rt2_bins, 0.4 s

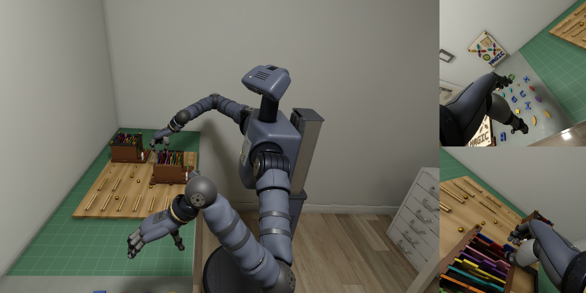R 523 -224 150, 7 3 -100, 100 2 8, 23, tips 15 28 125, 24 66 125, 6 66 125, -10 40 65, -21 40 59. L 407 455 246, 0 0 -100, -100 0 0, 96, tips 15 12 123, 21 -106 124, 4 -106 125, -13 -107 122, -28 -104 102. Base. Camera 306 902 784, -7 -88 -46, -100 4 7

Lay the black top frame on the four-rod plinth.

0 132 105 158 126 134 130 160 128 128 128 128 128 128 128 128 128 128 128 129 128 128 128 128 128 128 128 128 128 0 128 128 128 128 128 128 128 128 128 128 128 128 128 128 128 128 128 128
